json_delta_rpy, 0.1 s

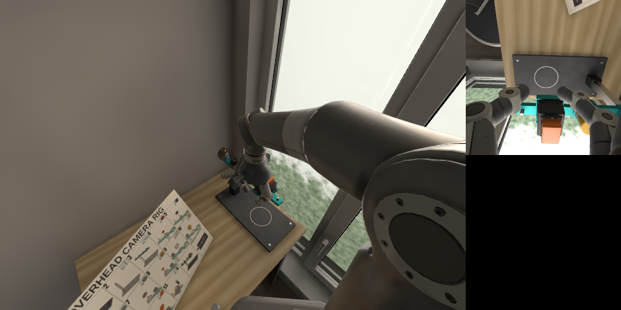R 447 121 292, 4 -3 -100, 72 69 1, 41, tips 0 -33 176, 30 124 158, 0 31 178, -30 125 157. Base. Camera 24 162 830, 76 5 -65, 7 -100 0

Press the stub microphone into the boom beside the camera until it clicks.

{"arm": {"position": {"x": -17.3, "y": 12.6, "z": -11.1}, "grip": 0.28}}
